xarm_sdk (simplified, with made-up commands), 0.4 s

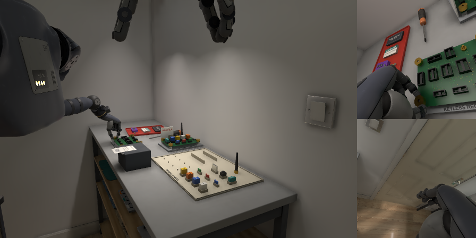R 399 -270 454, 0 0 -100, 100 0 0, 96, tips 15 -12 123, 21 106 124, 4 106 125, -13 107 122, -28 104 102. L 125 709 41, -1 -1 -100, -72 -69 1, 7, tips 16 -31 124, 15 -62 125, 7 -44 63, -10 -41 57, -22 -41 52. Base. Camera 390 -574 414, 6 97 -21, 100 -6 0
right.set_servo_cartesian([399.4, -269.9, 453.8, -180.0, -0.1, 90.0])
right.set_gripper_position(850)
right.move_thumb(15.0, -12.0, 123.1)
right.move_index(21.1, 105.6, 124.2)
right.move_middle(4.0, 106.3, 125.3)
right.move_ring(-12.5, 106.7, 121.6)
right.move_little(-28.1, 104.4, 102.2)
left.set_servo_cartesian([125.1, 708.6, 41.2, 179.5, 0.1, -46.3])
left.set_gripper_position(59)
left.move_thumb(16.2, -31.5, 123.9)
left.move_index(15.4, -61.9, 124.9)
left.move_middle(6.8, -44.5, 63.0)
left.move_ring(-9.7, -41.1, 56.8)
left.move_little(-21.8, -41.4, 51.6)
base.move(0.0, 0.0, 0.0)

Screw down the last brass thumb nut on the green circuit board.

right.set_servo_cartesian([399.8, -269.8, 453.6, -180.0, 0.0, 90.0])
left.set_servo_cartesian([125.1, 708.2, 42.2, 179.8, -0.3, -92.9])
left.set_gripper_position(0)
left.move_thumb(15.1, -43.2, 120.9)
left.move_index(16.8, -51.2, 121.6)
left.move_middle(6.7, -45.2, 62.4)
left.move_ring(-10.7, -42.6, 55.5)
left.move_little(-21.6, -42.0, 51.2)
base.move(0.0, 0.1, 0.0)
